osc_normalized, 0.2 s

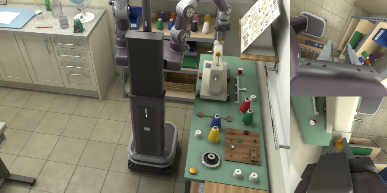R 284 -456 309, -1 0 -100, -30 95 1, 27. L 294 249 425, 14 4 -99, 97 21 14, 44. Base. Camera -1598 -352 1418, 72 18 -67, 21 -98 -4

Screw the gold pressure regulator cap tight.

[0.000, -0.004, 0.000, 0.000, 0.001, -0.614, 1.00, 0.000, 0.000, 0.000, 0.000, 0.000, 0.000, 0.07, 0.000, 0.000, 0.000]
